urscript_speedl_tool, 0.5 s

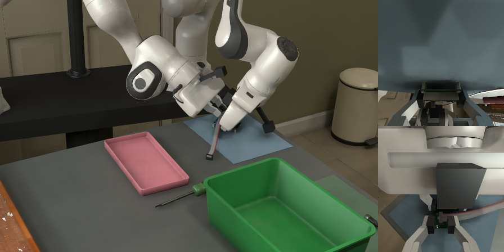R 109 757 1512, 75 56 -34, -41 0 -91, 19. L 138 780 1485, -45 87 21, -41 0 -91, 44. Camera 799, 2 47 88, 100 -3 0

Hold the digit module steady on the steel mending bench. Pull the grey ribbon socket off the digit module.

speedl(in_tool([-0.003, 0.000, 0.016, 0.00, 0.00, 0.00]), a=5) # right
rq_move(195) # right
speedl(in_tool([0.000, 0.000, 0.000, 0.00, 0.00, 0.00]), a=5) # left
rq_move(146) # left
